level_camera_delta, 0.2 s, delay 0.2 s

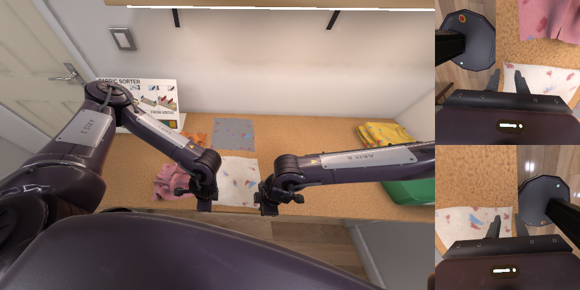R 176 620 153, 0 100 6, -6 6 -100, 30. L -42 620 166, 0 100 6, 5 -6 100, 32. Base. Camera 667, 0 81 59, 100 0 0

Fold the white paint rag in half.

R499502500 L500502501 B500500500
